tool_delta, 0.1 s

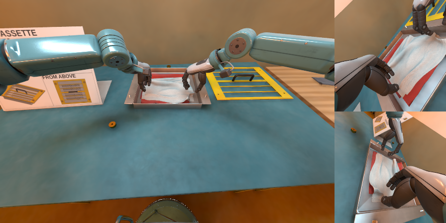R 110 312 397, -1 100 1, -84 -1 54, 31, tips 15 24 124, 21 69 125, 4 69 125. L -97 312 412, 1 100 2, -26 2 -96, 26, tips 15 -26 124, 22 -67 125, 4 -68 125. Base. Head 0 50. Camera 378, 0 77 64, 100 0 0

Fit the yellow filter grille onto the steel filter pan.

R495492474495499515501t500500500i500500500m500501500 L492504474504500499501t500500500i500500500m500499500 E499500
